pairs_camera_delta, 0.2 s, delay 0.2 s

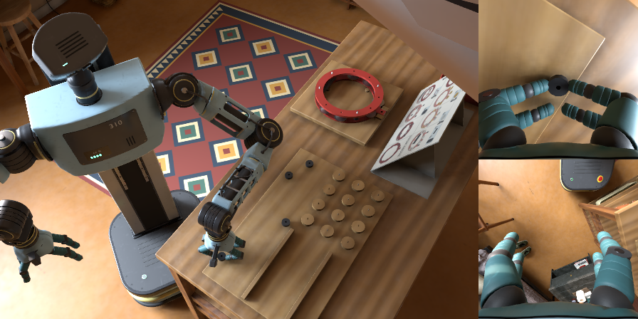R -473 256 1134, 7 58 81, 91 -36 18, 112, tips 19 -66 131, 19 66 131, -19 66 131, -19 -66 131. L -46 279 1342, 8 58 81, -98 -11 17, 20, tips 19 18 108, 19 -18 109, -19 -13 106, -19 12 106. Base. Camera 1248, -7 -58 -81

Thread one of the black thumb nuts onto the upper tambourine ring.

R: thumb thumb_x=+0 thumb_y=+0 thumb_z=+0 ring ring_x=+0 ring_y=+0 ring_z=+0 | L: position x=-5 y=-42 z=-59 grip=-15 thumb thumb_x=+0 thumb_y=-3 thumb_z=-1 index index_x=+0 index_y=+5 index_z=-3 middle middle_x=+0 middle_y=+0 middle_z=+1 ring ring_x=+0 ring_y=+0 ring_z=+1 | base forward=+0 left=+0 turn_left=+0.0
